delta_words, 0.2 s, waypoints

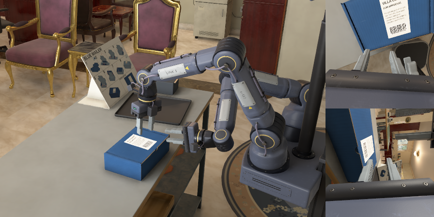R 44 800 1403, -88 18 44, -16 -98 8, 30. L -50 756 1370, -5 100 4, 75 1 66, 44. Base. Camera 945, 1 44 90, 100 -2 0

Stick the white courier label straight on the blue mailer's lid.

done
